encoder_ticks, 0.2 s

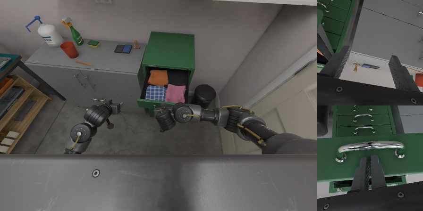R joints 42 15 -84 107 -32 -92 110, 474 -30 879, 70 0 -72, -7 99 -7, 6. L joints -5 23 -16 125 -9 -70 36, 480 255 908, 70 -3 -71, 3 100 -1, 70. Torso joints 842. Base. Head 0 60. Camera 117 0 1521, 50 0 -87, 0 -100 0
2521,2224,1097,3269,1678,1003,3305,6,1991,2314,1861,3470,1944,1249,2462,70,842,0,0,2048,2049,2731

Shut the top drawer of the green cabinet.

2532,2225,1098,3248,1679,1028,3303,8,1992,2314,1862,3468,1941,1249,2464,70,842,0,0,2048,2049,2731
